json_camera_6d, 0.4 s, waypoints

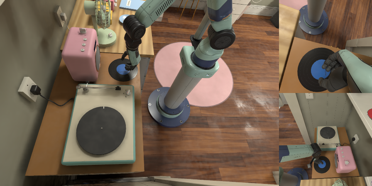R -77 -176 793, -66 17 73, 66 59 46, 24, tips 15 27 124, 21 67 126, 4 66 125, -12 68 122, -28 70 109. Camera 671, 11 -49 -86
{"arm": {"position": [-0.077, -0.176, 0.793], "rotation": [0.353, -0.792, 0.499, 0.665, 0.587, 0.462], "gripper": 0.024, "thumb": [0.015, 0.027, 0.124], "index": [0.021, 0.067, 0.126], "middle": [0.004, 0.066, 0.125], "ring": [-0.012, 0.068, 0.122], "little": [-0.028, 0.070, 0.109]}}

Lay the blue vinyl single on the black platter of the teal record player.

{"arm": {"position": [-0.082, -0.175, 0.803], "rotation": [0.360, -0.787, 0.501, 0.663, 0.594, 0.456], "gripper": 0.024, "thumb": [0.015, 0.026, 0.124], "index": [0.021, 0.066, 0.126], "middle": [0.004, 0.066, 0.126], "ring": [-0.012, 0.068, 0.122], "little": [-0.027, 0.070, 0.109]}}
